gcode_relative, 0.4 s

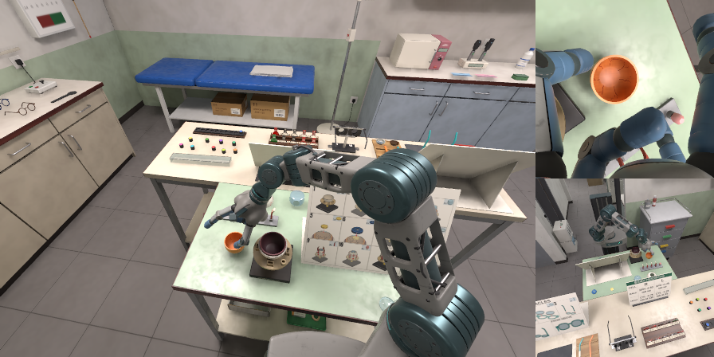R 413 344 112, -14 43 -89, 95 30 0, 89, tips 0 -54 157, 93 0 158, 0 54 158, 24 0 99. Base. Camera 21 177 734, 71 12 -69, 17 -99 0

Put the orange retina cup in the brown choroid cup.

G91 G1 X-4.1 Y11.1 Z-47.2 A0.0 B0.0 C0.0 S88.5
